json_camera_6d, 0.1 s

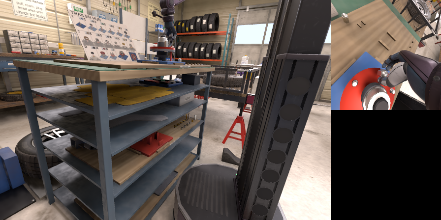R 2 -389 911, -25 97 -2, 48 15 86, 27, tips 13 20 104, 20 59 105, 5 60 105, -8 33 50, -18 33 45. Base. Camera 891, 5 -95 -30
{"arm": {"position": [0.002, -0.389, 0.911], "rotation": [-0.838, -0.206, 0.505, 0.484, 0.145, 0.863], "gripper": 0.027, "thumb": [0.013, 0.020, 0.104], "index": [0.020, 0.059, 0.105], "middle": [0.005, 0.060, 0.105], "ring": [-0.008, 0.033, 0.050], "little": [-0.018, 0.033, 0.045]}, "base": [0.000, 0.000, 0.000]}

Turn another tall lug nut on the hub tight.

{"arm": {"position": [0.000, -0.388, 0.911], "rotation": [-0.936, -0.150, 0.319, 0.305, 0.110, 0.946], "gripper": 0.028, "thumb": [0.013, 0.019, 0.104], "index": [0.020, 0.059, 0.105], "middle": [0.005, 0.060, 0.105], "ring": [-0.008, 0.033, 0.050], "little": [-0.018, 0.033, 0.045]}, "base": [0.000, 0.000, 0.000]}
